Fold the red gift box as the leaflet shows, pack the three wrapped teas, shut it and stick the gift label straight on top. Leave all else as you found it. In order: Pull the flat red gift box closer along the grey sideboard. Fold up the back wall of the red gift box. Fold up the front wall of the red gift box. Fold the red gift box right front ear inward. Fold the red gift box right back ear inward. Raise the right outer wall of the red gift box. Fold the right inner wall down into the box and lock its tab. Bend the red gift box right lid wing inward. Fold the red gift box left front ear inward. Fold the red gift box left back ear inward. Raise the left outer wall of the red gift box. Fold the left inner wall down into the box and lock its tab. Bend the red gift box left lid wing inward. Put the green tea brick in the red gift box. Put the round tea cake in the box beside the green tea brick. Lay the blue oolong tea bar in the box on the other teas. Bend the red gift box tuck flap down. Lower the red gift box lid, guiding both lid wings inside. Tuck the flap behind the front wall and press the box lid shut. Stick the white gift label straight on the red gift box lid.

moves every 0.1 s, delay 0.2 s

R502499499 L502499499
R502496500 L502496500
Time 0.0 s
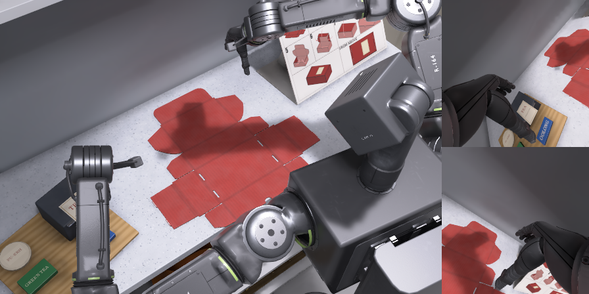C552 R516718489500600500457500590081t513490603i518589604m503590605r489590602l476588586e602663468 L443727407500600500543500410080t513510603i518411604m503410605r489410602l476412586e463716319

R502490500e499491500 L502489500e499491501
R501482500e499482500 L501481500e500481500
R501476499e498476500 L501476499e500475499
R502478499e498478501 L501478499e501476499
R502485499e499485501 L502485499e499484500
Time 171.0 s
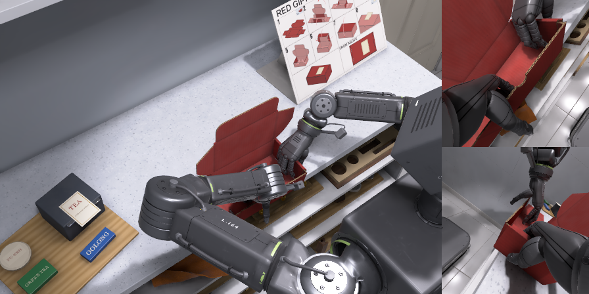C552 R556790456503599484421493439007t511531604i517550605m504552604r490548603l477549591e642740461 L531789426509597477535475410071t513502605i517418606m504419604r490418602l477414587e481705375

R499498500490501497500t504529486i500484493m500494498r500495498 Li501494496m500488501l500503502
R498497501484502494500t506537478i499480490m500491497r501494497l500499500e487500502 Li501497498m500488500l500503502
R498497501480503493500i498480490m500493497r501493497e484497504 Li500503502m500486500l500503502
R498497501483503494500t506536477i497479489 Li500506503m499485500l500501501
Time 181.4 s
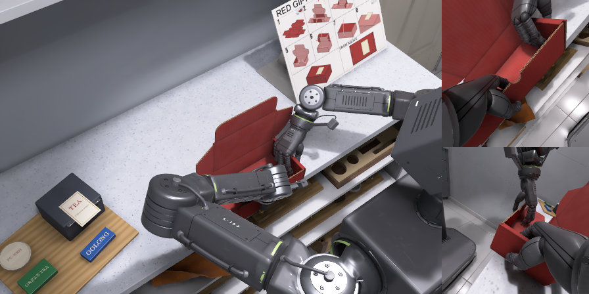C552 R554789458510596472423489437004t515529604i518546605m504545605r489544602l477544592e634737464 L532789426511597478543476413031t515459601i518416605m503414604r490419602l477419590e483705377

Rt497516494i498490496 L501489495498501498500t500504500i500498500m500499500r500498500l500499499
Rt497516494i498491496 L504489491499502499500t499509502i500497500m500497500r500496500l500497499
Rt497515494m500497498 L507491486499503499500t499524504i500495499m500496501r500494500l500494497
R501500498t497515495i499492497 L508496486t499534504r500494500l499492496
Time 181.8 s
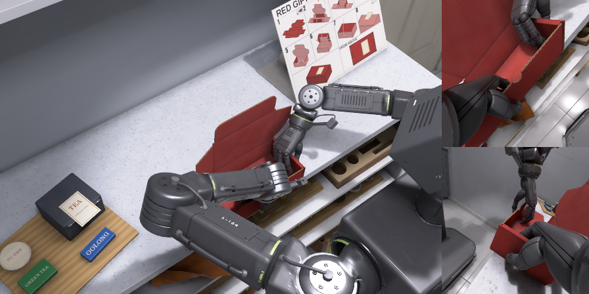C552 R553789458510596472423489437004t514528604i519546605m504545605r489544602l478544592e634737464 L532787425512596476543473414035t514462601i518415605m504413604r490418602l477420590e482704376

R501500498500499500500t497514495 L507498489500500500500t499531502m500499501r500495500
R502500498500498500500m500497499 L506500493500498500500t499520500l500498499
R502500497500497500500e497496502 L506500494t499510499r499500500l500501501
R502500497500497500500e497494503 L506500494500497500500m500501500r500503500l500503502
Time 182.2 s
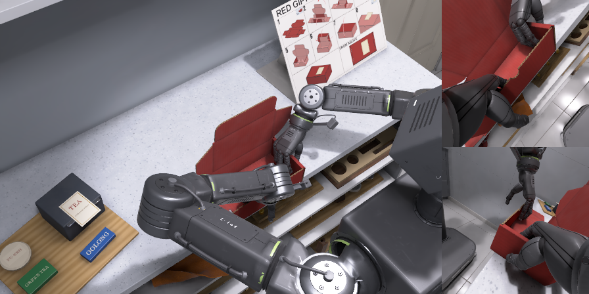C552 R554789458510596472424489436005t513528604i518546605m503545605r489544602l477544592e634737464 L534786422512596475541473413072t513495605i518411604m503409605r490411602l476412586e481704375

R502500497e497493504 L506500494t500502500m500502500r500504500l500503502
R502500497500498500500 L504500495500498500500i500501500m500504500r500504500l500503502
L503500497m500504500r500504500l500503502
Lm500505500r500504500
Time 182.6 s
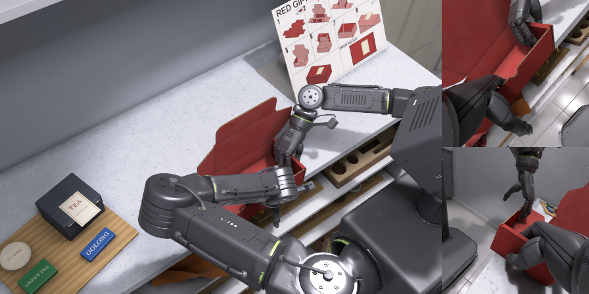C552 R554789457511595472425489434005t513529604i518546606m503545605r489544602l477544592e634735465 L536786420513596476544473414078t512502604i518410604m503411605r490414602l477415587e482704376

Lm500505500r500503500l500502501
Lm500505500r500502500
Rt496513495
Rt498507498i500496498m500499499r500499499
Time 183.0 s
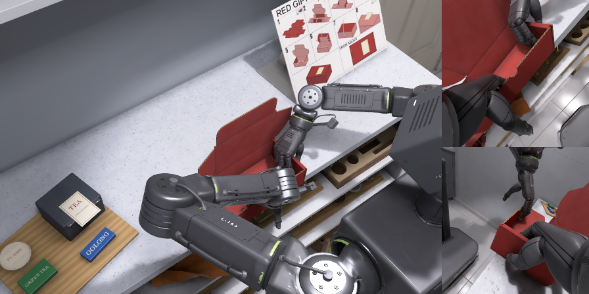C552 R554789457511595472426489433005t513529604i518546606m503545605r489544602l477544592e634735465 L537786420513596476544473415075t512502605i518411604m504417605r490418602l477419589e482704376

Rt501500500i500500501m500499500r500499500
Rt500499500i500501500m500501500r500501500l500501500 Li500501501
Rt500499500i500502500m500502500r500502500l500502500 Li500503501
Rt499498500i500502499m500503500r500503500l500502500 Li500504501
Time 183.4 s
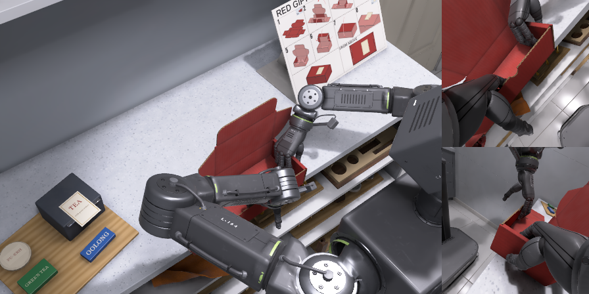C552 R554789457511595472426489433007t514527604i518547606m503546605r489544602l477544592e634735465 L537786420513596476544472415074t513502605i518411604m504419605r490418602l477419589e482705376

Rt499498500i500503500m500503500r500503500l500504500
Rt499492500i500510500m500510500r500510500l500512500
Rt499494500i500509500l500511500 Li500501500
Rt500497500r500509500 Li500503500
